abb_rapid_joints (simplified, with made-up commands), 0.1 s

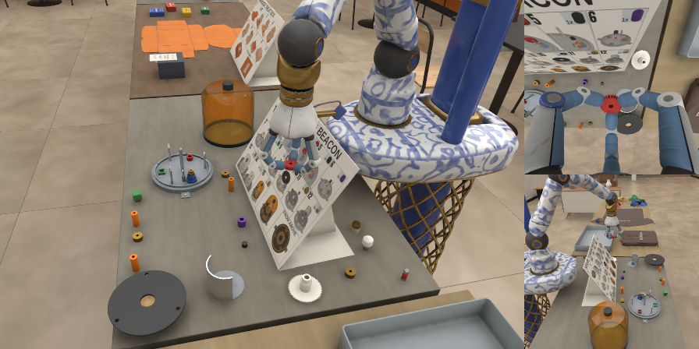R joints -25 24 16 101 -7 57 -18, 416 279 253, -1 0 -100, 48 88 0, 23, tips 0 -20 132, 16 9 132, -17 9 132. Torso joints 582. Base. Camera 635 894 722, -20 -77 -60, -97 23 4
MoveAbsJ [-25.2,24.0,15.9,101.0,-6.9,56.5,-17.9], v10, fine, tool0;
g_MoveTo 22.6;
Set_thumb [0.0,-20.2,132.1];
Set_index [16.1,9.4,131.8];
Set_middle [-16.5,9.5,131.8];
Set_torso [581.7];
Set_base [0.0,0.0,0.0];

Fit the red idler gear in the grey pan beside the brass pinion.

MoveAbsJ [-20.4,26.7,14.1,98.9,-6.9,55.8,-22.5], v300, fine, tool0;
g_MoveTo 7.7;
Set_thumb [0.0,-17.7,130.8];
Set_index [12.4,7.3,129.8];
Set_middle [-12.5,7.4,129.7];
Set_base [-0.1,-0.1,0.0];
